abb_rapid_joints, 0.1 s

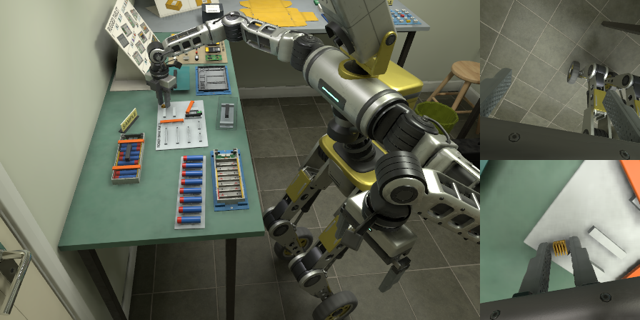R joints 92 69 -110 64 -82 75 -42, 450 -543 845, 0 -1 -100, -59 81 0, 24. L joints 111 89 -82 118 -75 116 -144, 300 400 1060, 0 0 -100, 6 -100 0, 110. Torso joints 375. Base. Camera 658 625 1623, -31 -66 -68, -92 40 2
T_ROB_R: MoveAbsJ [92.4,68.8,-109.7,64.2,-81.7,74.9,-41.9], vmax, fine, tool0;
T_ROB_R: g_MoveTo 23.7;
T_ROB_L: MoveAbsJ [111.3,89.1,-82.1,117.7,-75.2,115.7,-144.5], vmax, fine, tool0;
T_ROB_L: g_MoveTo 110.0;
Set_torso [374.8];
Set_base [0.0,0.0,0.0];

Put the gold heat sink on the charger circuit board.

T_ROB_R: g_MoveTo 0.0;
